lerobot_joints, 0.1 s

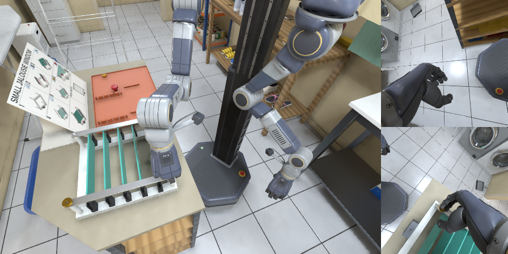R joints -29 47 -1 68 5 -106 -26, 479 36 1007, -25 -40 -88, 47 75 -47, 28, tips 15 25 125, 24 69 126, 7 68 125, -10 40 66, -21 39 60. L joints 87 -20 -9 85 10 -63 -82, 151 349 706, -42 0 -91, -91 0 42, 38, tips 15 -20 124, 21 -73 125, 4 -74 125, -12 -74 122, -28 -76 110. Torso joints 704. Base. Camera 678 265 1547, -51 -39 -77, -62 79 1
{"right_j1.pos": -29.2, "right_j2.pos": 46.6, "right_j3.pos": -1.3, "right_j4.pos": 67.5, "right_j5.pos": 5.1, "right_j6.pos": -105.9, "right_j7.pos": -25.9, "right_grip.pos": 30, "right_thumb_x.pos": 15.0, "right_thumb_y.pos": 25.1, "right_thumb_z.pos": 124.7, "right_index_x.pos": 24.0, "right_index_y.pos": 68.6, "right_index_z.pos": 125.7, "right_middle_x.pos": 6.5, "right_middle_y.pos": 68.4, "right_middle_z.pos": 125.4, "right_ring_x.pos": -9.7, "right_ring_y.pos": 40.1, "right_ring_z.pos": 65.7, "right_little_x.pos": -21.5, "right_little_y.pos": 39.2, "right_little_z.pos": 59.5, "left_j1.pos": 86.8, "left_j2.pos": -19.8, "left_j3.pos": -9.1, "left_j4.pos": 84.9, "left_j5.pos": 9.8, "left_j6.pos": -63.3, "left_j7.pos": -82.4, "left_grip.pos": 40, "left_thumb_x.pos": 15.2, "left_thumb_y.pos": -20.4, "left_thumb_z.pos": 124.2, "left_index_x.pos": 21.0, "left_index_y.pos": -73.2, "left_index_z.pos": 125.1, "left_middle_x.pos": 4.1, "left_middle_y.pos": -73.7, "left_middle_z.pos": 125.1, "left_ring_x.pos": -12.4, "left_ring_y.pos": -74.0, "left_ring_z.pos": 121.7, "left_little_x.pos": -27.7, "left_little_y.pos": -76.0, "left_little_z.pos": 109.5, "t1.pos": 703.7, "forward.pos": 0.0, "left.pos": 0.0, "turn_left.pos": 0.0}

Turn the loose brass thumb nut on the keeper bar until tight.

{"right_j1.pos": -26.5, "right_j2.pos": 48.7, "right_j3.pos": -5.9, "right_j4.pos": 64.0, "right_j5.pos": 12.2, "right_j6.pos": -106.9, "right_j7.pos": -51.1, "right_grip.pos": 30, "right_thumb_x.pos": 15.1, "right_thumb_y.pos": 24.6, "right_thumb_z.pos": 124.8, "right_index_x.pos": 24.0, "right_index_y.pos": 68.4, "right_index_z.pos": 125.6, "right_middle_x.pos": 6.6, "right_middle_y.pos": 68.9, "right_middle_z.pos": 125.3, "right_ring_x.pos": -9.7, "right_ring_y.pos": 40.1, "right_ring_z.pos": 65.4, "right_little_x.pos": -21.3, "right_little_y.pos": 39.2, "right_little_z.pos": 59.6, "left_j1.pos": 86.8, "left_j2.pos": -19.8, "left_j3.pos": -9.1, "left_j4.pos": 84.9, "left_j5.pos": 9.8, "left_j6.pos": -63.3, "left_j7.pos": -82.4, "left_grip.pos": 40, "left_thumb_x.pos": 15.3, "left_thumb_y.pos": -20.1, "left_thumb_z.pos": 124.2, "left_index_x.pos": 21.0, "left_index_y.pos": -73.7, "left_index_z.pos": 125.9, "left_middle_x.pos": 4.1, "left_middle_y.pos": -73.6, "left_middle_z.pos": 125.1, "left_ring_x.pos": -12.4, "left_ring_y.pos": -73.8, "left_ring_z.pos": 121.7, "left_little_x.pos": -27.6, "left_little_y.pos": -76.5, "left_little_z.pos": 109.6, "t1.pos": 703.7, "forward.pos": 0.1, "left.pos": 0.1, "turn_left.pos": 0.0}
